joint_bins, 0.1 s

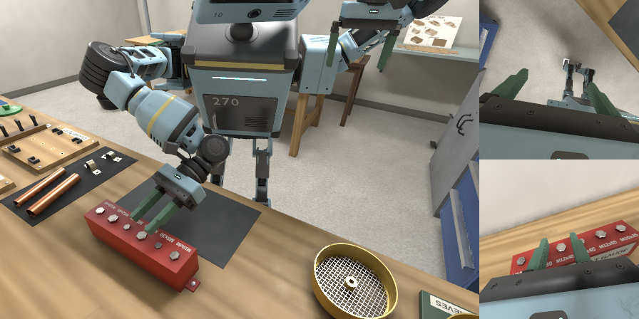R joints 135 11 -123 97 -139 99 126, 642 -149 104, 77 -54 -34, -57 -82 1, 40. L joints 27 129 43 116 -38 99 -132, 324 287 352, 0 0 -100, 0 -100 0, 110. Torso joints 354. Base. Camera 968 60 504, -81 -5 -58, -8 100 2

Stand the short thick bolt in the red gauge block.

134 127 133 136 134 136 129 173 128 128 128 127 128 129 128 255 127 128 128 128
